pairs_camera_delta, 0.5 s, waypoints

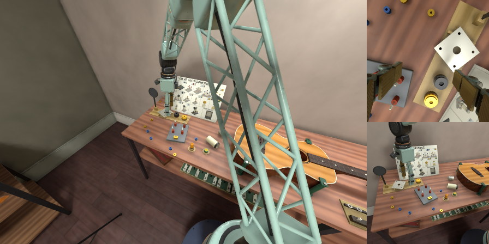R -102 -100 908, -4 75 66, 10 -66 75, 113. Base. Head -5 42. Camera 653, 0 -74 -67

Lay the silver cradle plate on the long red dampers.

position x=-46 y=-28 z=+73 rotation rx=+0.0 ry=+30.8 rz=+24.8 grip=+1 | base forward=+0 left=+0 turn_left=+0.0
